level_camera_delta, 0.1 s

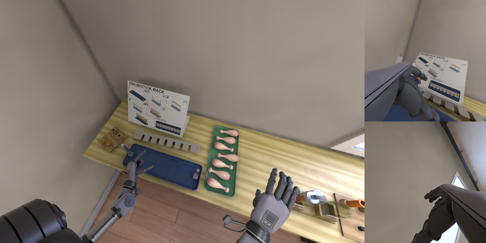R 296 523 78, 53 45 71, 25 -89 38, 96, tips 15 -12 123, 26 105 124, 5 106 125, -16 106 122, -40 102 103. L -198 776 241, 61 44 66, 50 43 -75, 54, tips 15 0 126, 25 -95 127, 5 -44 73, -11 -40 65, -27 -38 59. Base. Camera 877, 0 84 54, 100 0 0

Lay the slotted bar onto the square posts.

R500500500i500500500r500500500 L539503522503528522506t500504499i500497499m500500501r500500501l500501500
